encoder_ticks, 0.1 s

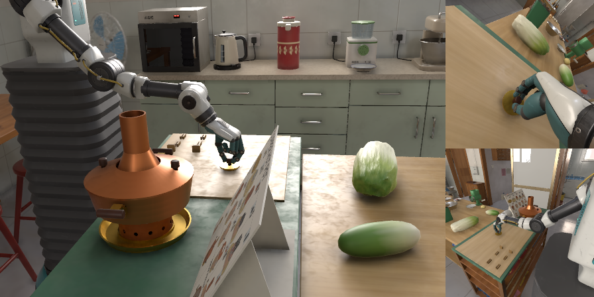R joints 39 2 46 4 -48 -3, 644 -253 42, 0 1 -100, 100 1 0, 12, tips 15 32 124, 24 58 126, 6 59 125, -10 40 64, -21 39 58. Torso joints 444. Base. Camera 877 -1515 567, -18 92 -36, 98 18 -4
2490,2076,2571,2091,1506,2017,12,15,32,124,24,58,126,6,59,125,-10,40,64,-21,39,58,444,0,0,2048

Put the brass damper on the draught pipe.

2491,2076,2571,2091,1506,2017,0,16,47,120,23,51,123,5,53,123,-10,40,61,-21,40,55,444,0,0,2048
